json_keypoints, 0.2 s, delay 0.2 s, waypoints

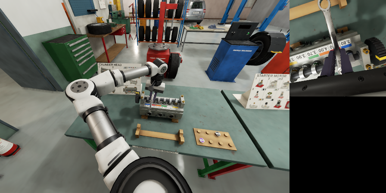R 714 26 1015, -5 11 -99, 7 99 10, 14. Base. Camera 251 12 1472, 71 10 -69, 14 -99 0
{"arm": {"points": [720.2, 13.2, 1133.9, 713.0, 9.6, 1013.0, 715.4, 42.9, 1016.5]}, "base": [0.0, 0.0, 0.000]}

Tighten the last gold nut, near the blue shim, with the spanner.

{"arm": {"points": [714.9, 53.4, 1127.6, 704.5, 55.6, 1007.6, 696.6, 74.0, 1010.3]}, "base": [0.1, -0.1, 0.000]}
